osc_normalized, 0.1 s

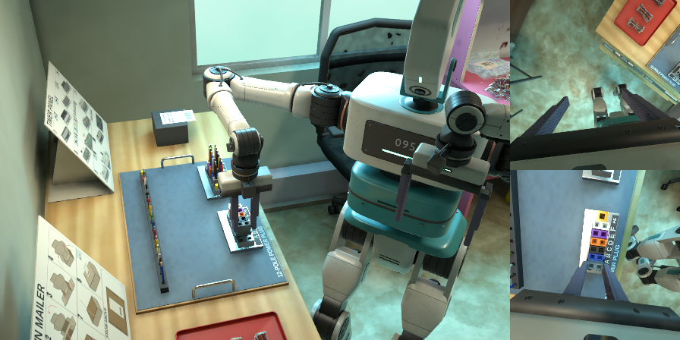R 316 -332 78, 0 0 -100, -72 70 0, 37. L 350 130 314, 0 0 -100, 0 -100 0, 128. Base. Camera 1253 233 1035, -71 -40 -58, -51 86 2

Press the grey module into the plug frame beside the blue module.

[-0.001, 0.000, -0.031, 0.000, 0.000, 0.000, 1.00, 0.000, 0.000, 0.000, 0.000, 0.000, 0.000, -1.00, 0.000, 0.000, 0.000]
